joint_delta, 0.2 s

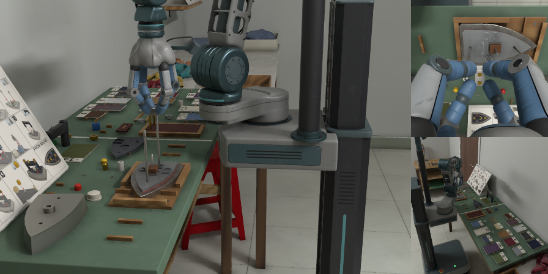R joints -50 0 -25 132 0 72 6, 297 289 182, 0 0 -100, 70 71 0, 20, tips 0 -19 157, 20 0 157, 0 20 157, -19 0 157. Torso joints 581. Base. Camera -12 1470 493, 15 -94 -31, -99 -15 -2

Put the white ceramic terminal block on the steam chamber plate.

R501497518546501436496485t500510495i485500492m500487494r513500494 B500500500
